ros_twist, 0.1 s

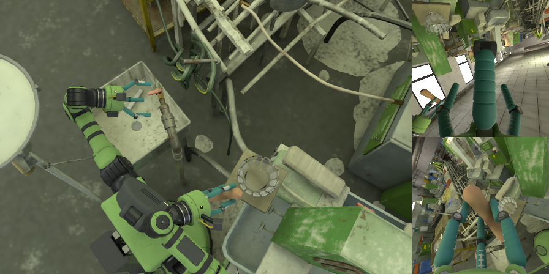R 295 -108 1662, 89 -15 -43, -28 -92 -28, 44. L 297 311 1522, 81 -46 -37, 45 88 -13, 102. Camera 126 -215 2808, 18 23 -96, 79 -61 1

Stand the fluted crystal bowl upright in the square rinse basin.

right_twist: {linear: {x: 0.000, y: 0.000, z: 0.000}, angular: {x: 0.00, y: 0.00, z: 0.00}}
right_gripper: {position: 0.035}
left_twist: {linear: {x: 0.071, y: -0.110, z: -0.009}, angular: {x: -0.36, y: 0.10, z: -0.43}}
left_gripper: {position: 0.102}
